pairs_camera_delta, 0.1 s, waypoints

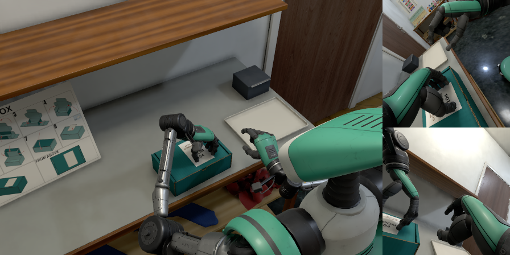R 177 41 1319, -46 -19 86, -12 -96 -27, 25, tips 15 19 124, 15 74 125, 6 44 74, -10 40 66, -21 39 59. L 43 92 1349, 1 71 70, -84 39 -38, 47, tips 17 -18 125, 21 -79 126, 4 -80 126, -13 -78 122, -27 -80 109. Base. Camera 1110, -1 -71 -70

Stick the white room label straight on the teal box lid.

R: position x=+0 y=+0 z=-1 rotation rx=+0.0 ry=+0.0 rz=+0.0 grip=-1 thumb thumb_x=+0 thumb_y=+0 thumb_z=+0 index index_x=+0 index_y=+0 index_z=+0 middle middle_x=+0 middle_y=+0 middle_z=+0 ring ring_x=+0 ring_y=+0 ring_z=+0 little little_x=+0 little_y=+1 little_z=+0 | L: position x=-8 y=-10 z=-23 rotation rx=+0.1 ry=+0.1 rz=+0.1 grip=+11 thumb thumb_x=+0 thumb_y=+5 thumb_z=-1 index index_x=+0 index_y=-5 index_z=-1 middle middle_x=+0 middle_y=-7 middle_z=+0 ring ring_x=+0 ring_y=-2 ring_z=+0 little little_x=+0 little_y=-3 little_z=+0 | base forward=+0 left=+1 turn_left=+0.0
